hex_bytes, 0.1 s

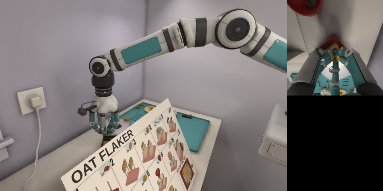R -135 355 539, 0 100 0, -6 0 100, 19, tips 0 -17 146, 16 -7 146, 12 13 146, -9 15 146, -17 -4 146. Base. Camera 1259, 1 36 93, 100 -4 0

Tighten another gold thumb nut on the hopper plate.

8008008008017FE8EEF91800800800800800800800800800800800800800800800800800800
